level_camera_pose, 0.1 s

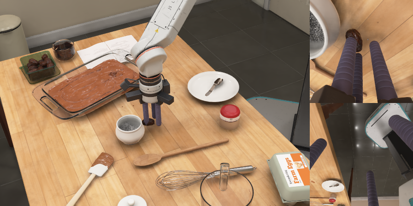R 170 641 1724, 0 100 0, 35 0 94, 116. L -52 861 981, 0 100 0, 18 0 98, 28. Camera 892, -3 63 78, 100 5 0
R542660681500600500535500594116 L487715495500600500518500598028

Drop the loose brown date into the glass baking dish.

L487709500500600500518500598025
